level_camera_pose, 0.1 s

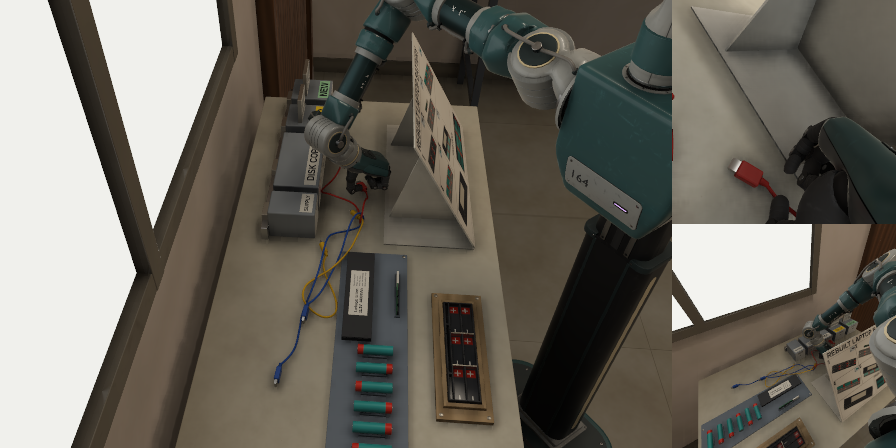R 78 990 1088, 1 100 0, 91 -1 42, 12, tips 17 27 106, 17 65 108, 7 44 74, -10 40 66, -21 39 60. Base. Camera 1012, 0 71 70, 100 -1 0
R519748522501600500591499542012t500500500i500500500m500500500r500500500l500500500 B500500500

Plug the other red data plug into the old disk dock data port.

R519748522501600500591499542010t501502499i501497499m500500499r500500499l500500498
